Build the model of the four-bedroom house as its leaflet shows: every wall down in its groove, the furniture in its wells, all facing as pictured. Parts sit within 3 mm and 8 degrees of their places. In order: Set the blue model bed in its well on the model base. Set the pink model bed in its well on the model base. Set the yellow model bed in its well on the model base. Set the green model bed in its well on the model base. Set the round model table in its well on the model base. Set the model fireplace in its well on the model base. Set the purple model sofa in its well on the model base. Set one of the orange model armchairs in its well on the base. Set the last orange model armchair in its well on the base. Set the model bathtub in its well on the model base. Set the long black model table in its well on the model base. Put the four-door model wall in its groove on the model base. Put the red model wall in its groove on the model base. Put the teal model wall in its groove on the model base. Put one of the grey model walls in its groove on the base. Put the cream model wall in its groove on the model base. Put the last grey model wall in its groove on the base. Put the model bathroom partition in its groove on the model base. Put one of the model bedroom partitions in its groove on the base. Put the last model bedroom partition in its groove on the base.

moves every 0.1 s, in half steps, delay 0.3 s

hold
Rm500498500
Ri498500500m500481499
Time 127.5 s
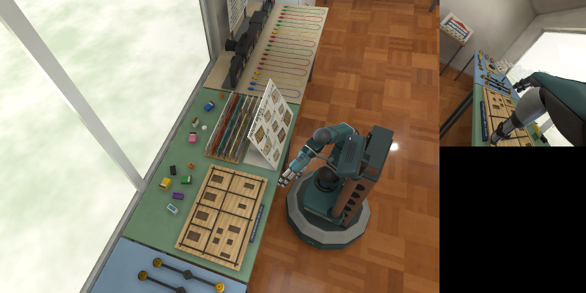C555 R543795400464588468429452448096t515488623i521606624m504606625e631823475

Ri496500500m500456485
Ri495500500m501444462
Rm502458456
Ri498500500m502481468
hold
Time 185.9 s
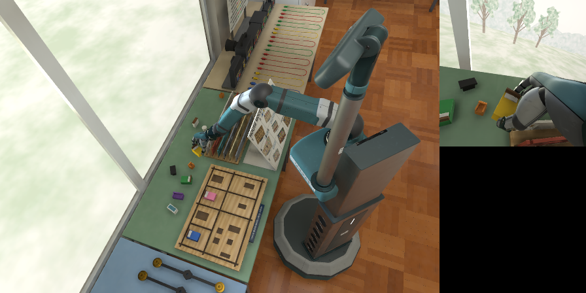C555 R430828469473592472431501573037t516510625i516579625m506545563e518710448

R499502507 B473498536
B487499517
R499500503
R499502507
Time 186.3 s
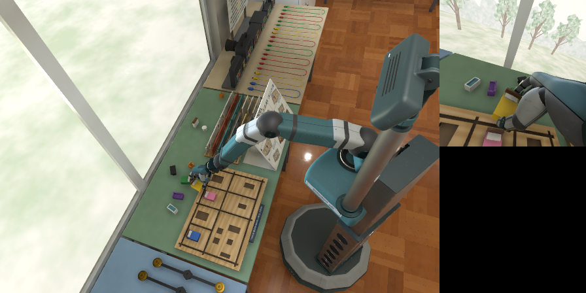C555 R433828418478592468419501559037t516510625i516579625m506545563e522710413

hold
hold
hold
hold
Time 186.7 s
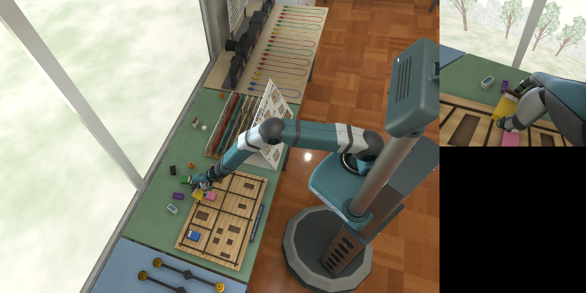C555 R433828411479592467417501556037t516510625i516579625m506545563e523710408

hold
hold
R503508481498498501500
R504520462496498502500
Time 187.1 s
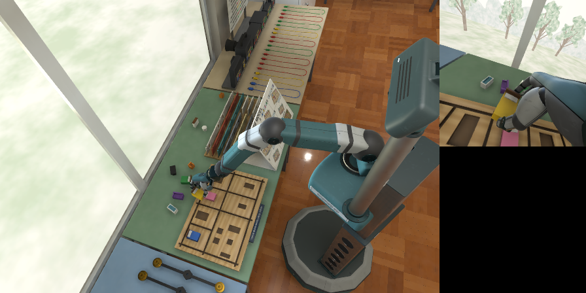C555 R434828411479592467417501556037t516510625i516579625m506545563e523710408

R504534438494496502500
R507540423493496503500
R509540427493496503500
R505536439494496502500
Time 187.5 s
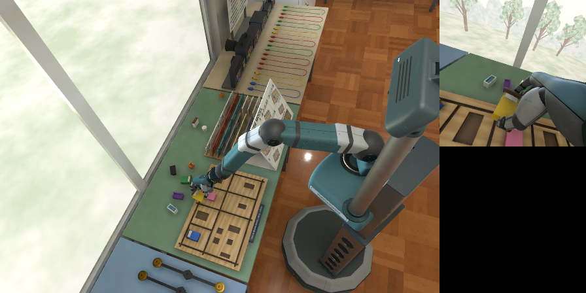C555 R434830407479592466417501556037t516510625i516579625m506545563e523712407

R503532460
R502526480498498501500
R501516493
hold
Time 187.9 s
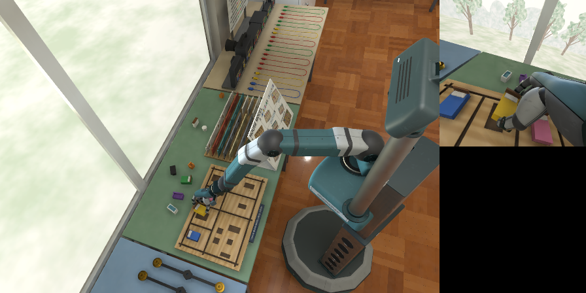C555 R435838392478590461415502553037t516510625i516579625m506545563e521718400

hold
hold
hold
R499500498505494496500
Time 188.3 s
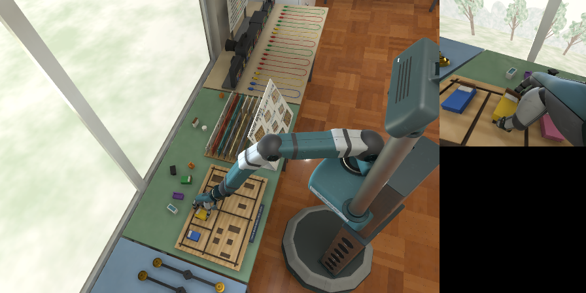C555 R435842390478589460415503552037t516510625i516579625m506545563e521722398

R497500497510488492500
R496500495513484490500
R496502495513482490500
R497502497511484491500
R497502499508490494500
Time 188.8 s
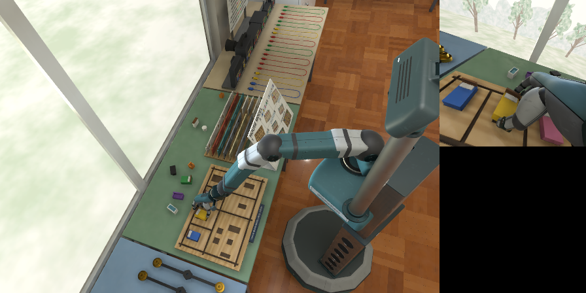C555 R435842389484592464412504548037t516510625i516579625m506545563e521722398

R499504498503494497500
R499506498
R500506500500500500500
R501504502
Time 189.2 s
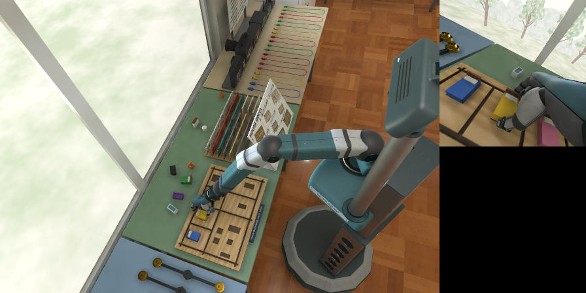C555 R435843389493595470408505539037t516510625i516579625m506545563e521723398

hold
R500502504
R499502507
hold
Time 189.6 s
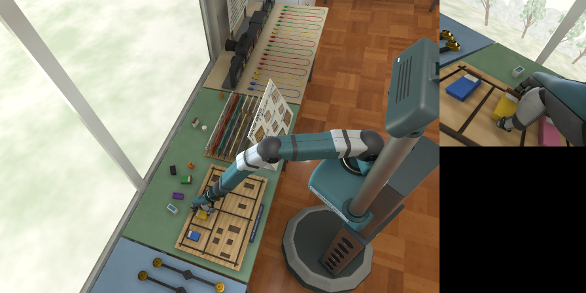C555 R435844389493595470408505539037t516510625i516579625m506545563e521724398

R502504504500500504500
R502504504500500506500
R503506501500500506500
R502506499498500505500
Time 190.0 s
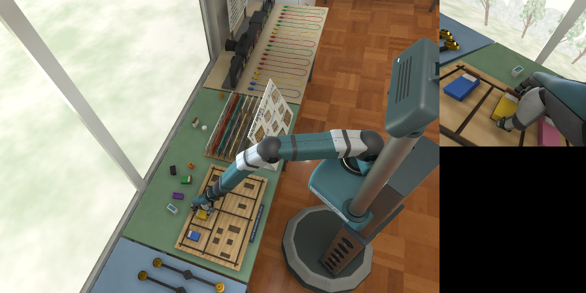C555 R434845390492595470408505539037t516510625i516579625m506545563e521725398

R502506499500500504500
R501504497
hold
hold
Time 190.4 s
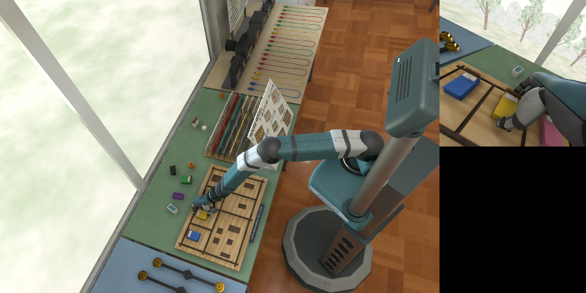C555 R435846390488595470408501539037t516510625i516579625m506545563e520725398

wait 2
Rt500515498i501486498
Rt500505500i500495500
R500498500t500499500i500501500
Rt500497500i500503500
Rt500495500i500505500
Rt500495500i500507500m500499505
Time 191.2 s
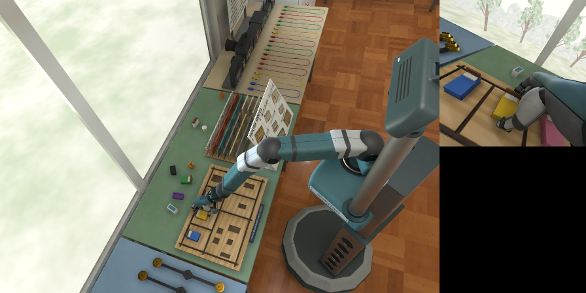C555 R435846390488595470408500539038t516509625i515580625m506545563e520726398

Rt500498500i500505500m500500506
Rt500501500m500500506
R500486500t500497500i500505500m500500506
R500462500t499497500m500499505
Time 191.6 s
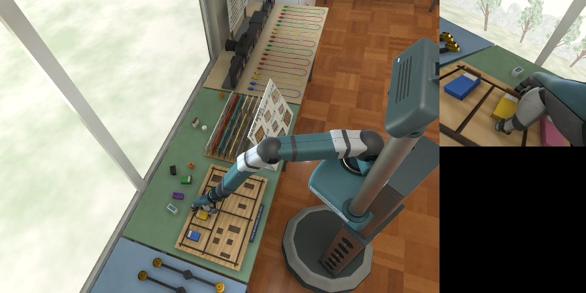C555 R435846389488595470408500539046t516504625i515586625m506544566e520726398

R506446508
R516440524502502499500m500500502
R531452550506502498500
R548474580510502498500
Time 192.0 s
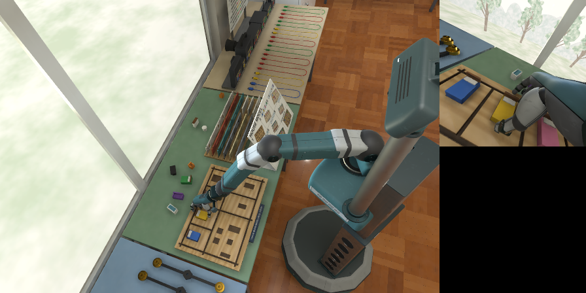C555 R435841390487595470408500539050t515502625i515591625m506543573e521722398

R559492597512502497500
R565500605513504495500
R563502600513504495500
R556502587511504495500
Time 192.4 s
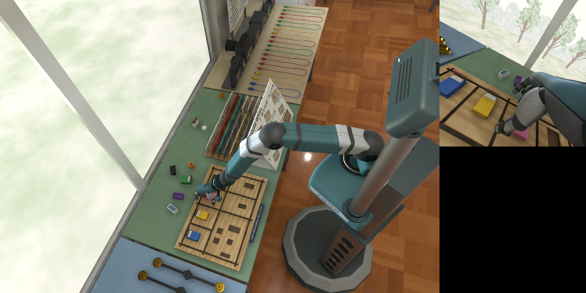C555 R443833403488596475409499540051t515502625i515592625m506544574e523710403

R542502571509504496500
R530502552
R517500532503502497500
R509500516
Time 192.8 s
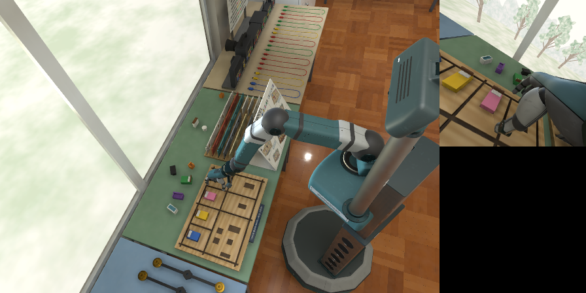C555 R456833422490598483410498543051t515502625i515592625m506544574e526704413

hold
hold
hold
R500500500 B502500503
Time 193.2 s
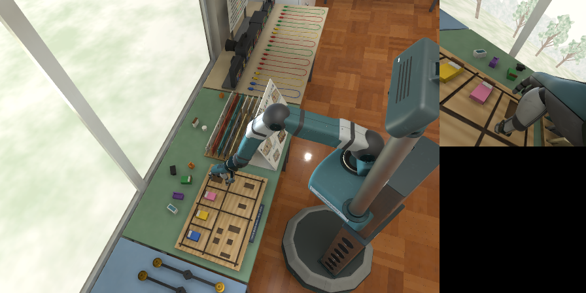C555 R459833428491599485410499544051t515502625i515592625m506544574e527703417

B509500513
B518500528
R498502501 B527501547
R497502499 B534502563
R499500496 B541504574
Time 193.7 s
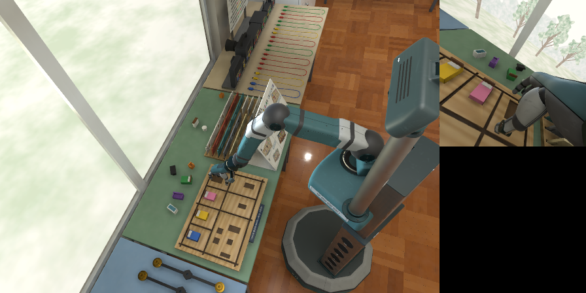C555 R458833428491599486410499543051t515502625i515592625m506544574e526703418

B546504580
B549505583
R498500500 B550506584
B550506582
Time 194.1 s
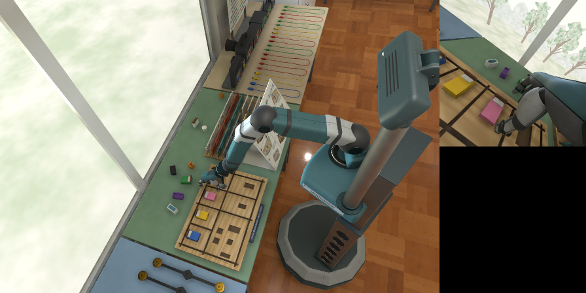C555 R445833416494599484405499530051t515502625i515592625m506544574e514703416

B547505574
B543505565
B537504556
R502500500 B529503542
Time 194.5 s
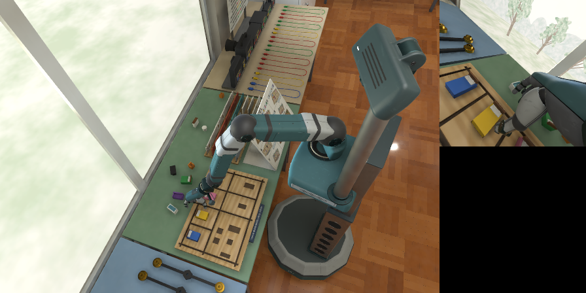C555 R428833391498599483400499507051t515502625i515592625m506544574e496703407

B519503527
R502498502 B510502513
R502498502 B508502496
B517502477
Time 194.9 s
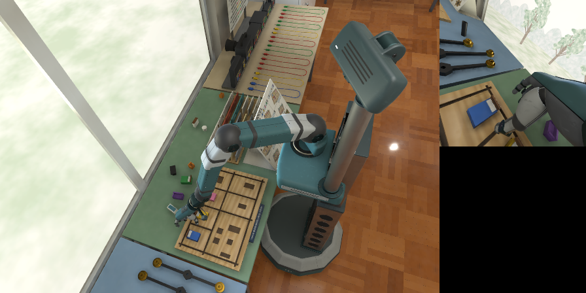C555 R420834371501599483401499490051t515502625i515592625m506544574e483703398

R497502504 B531501459
R493504505 B540500444
R495502505 B541500441
B535500449
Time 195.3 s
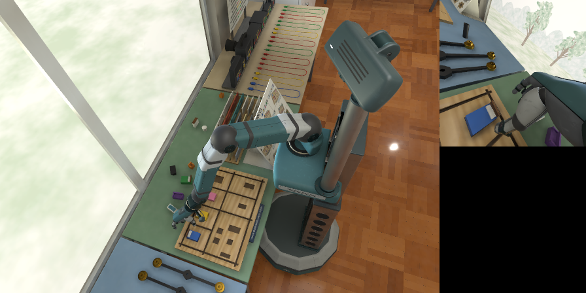C555 R416833372500599483401498489051t515502625i515592625m506544574e478703400

B521501465
R502498496
hold
R504498496
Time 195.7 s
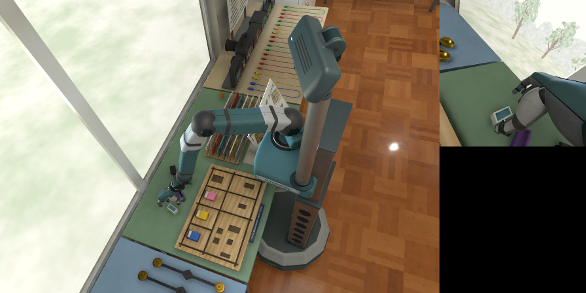C555 R395834401498599483400499503051t515502625i515592625m506544574e462703419

hold
hold
hold
R502498500
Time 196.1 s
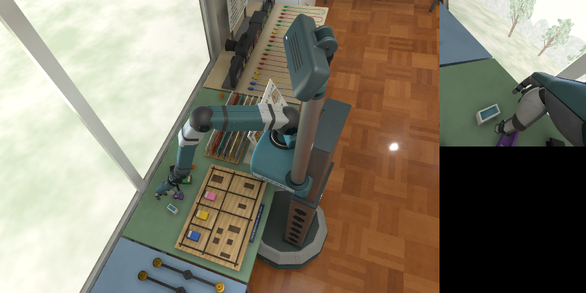C555 R393833406498599483400499507051t515502625i515592625m506544574e460703423

hold
hold
R510502520502500500500 B500500500
R522506542506500500500
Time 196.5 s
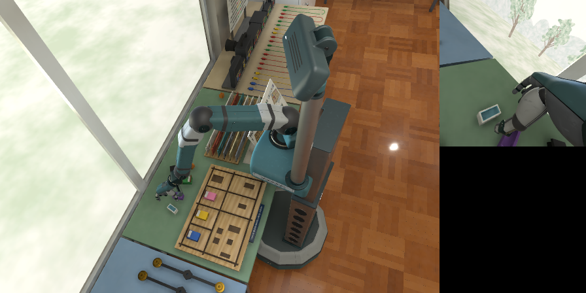C555 R393834406498599483400499506051t515502625i515592625m506544574e460703423

R536512568508502500500
R544516586510502498500
R548516596512502498500
R548516596512502498500
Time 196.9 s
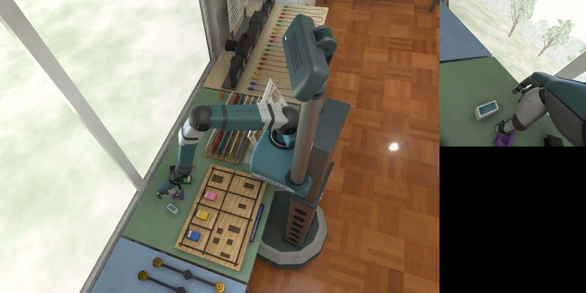C555 R395834410498599485400499506051t515502625i515592625m506544574e460702424

R544514586512504498500
R536512572510504498500
R524508554
R516506536504502498500
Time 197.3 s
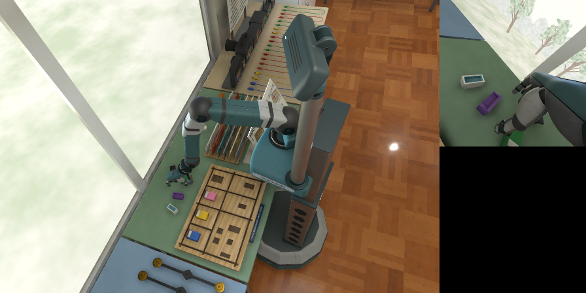C555 R405838429498600493400499508051t515502625i515592625m506544574e460701434

R508502520
hold
hold
hold
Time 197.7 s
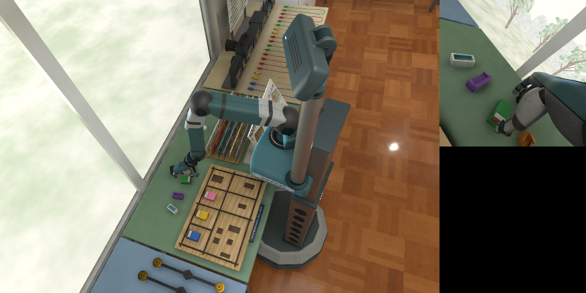C555 R411839441499600498401500510051t515502625i515592625m506544574e460701441

hold
R502520502500500500500t500502500i500497500
R502540502t500512500i500487500m500500498
R500544502t500504500i500495500m500500499
R500536502t501516499i501485499m500500498
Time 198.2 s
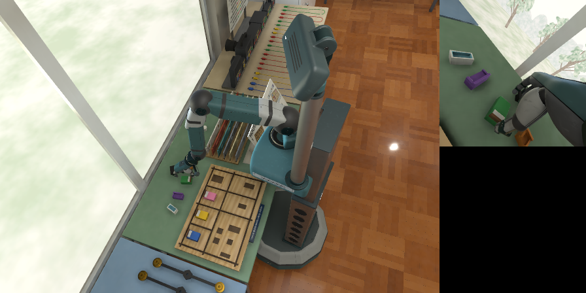C555 R411840442500600499401500510051t515502625i515592625m506544574e460701442

R502520502t500497500i500505500m500500501
R502506500t500496500
Rt500494500i499507500
Ri500503500
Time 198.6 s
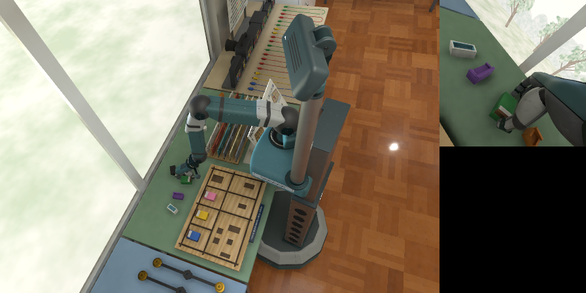C555 R411848442500600499401500510039t515510625i516583625m506544573e458709442

Rt500504500i500496500
Rt500504500i500496500
Ri500496500
Rt500503500i500496500
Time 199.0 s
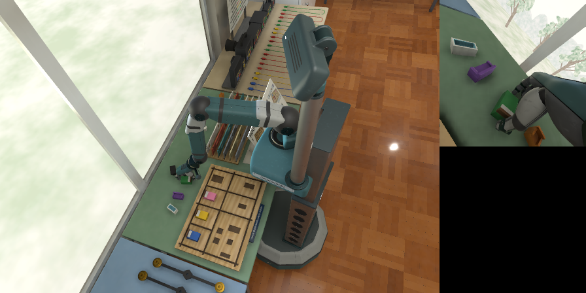C555 R411849442500600499401500510046t515506625i515589626m506544574e457709442

Rt500503500i500496500
Rt500503500i500496500
Rt500501500i500498500
Rt500502500i500497500m500500498
Rt500503500i500496500m500500497
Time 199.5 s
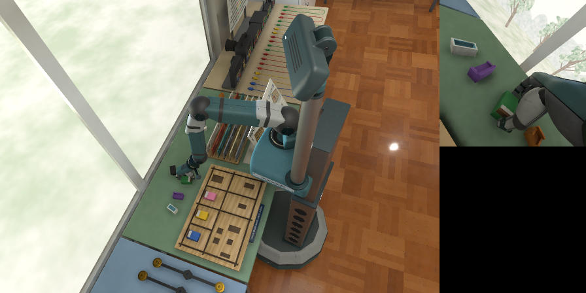C555 R411849442500600499401500510038t515510625i515583626m506544574e457709442

Rm500500497
Rm500500497
Rm500500497
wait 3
R500502500498502500500
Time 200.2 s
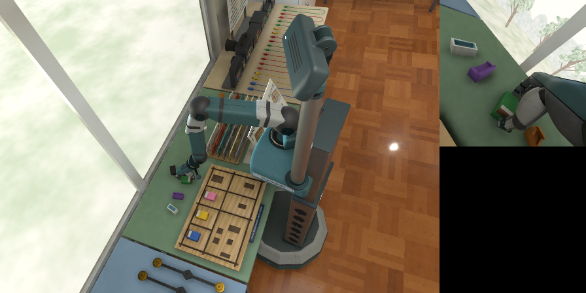C555 R411849442500600499401500510038t515510625i515582626m506544569e457709442

R500502502492512500500
R500502504484522502500
R500502504480528504500
R502502504480530506500
R504500504480530506500
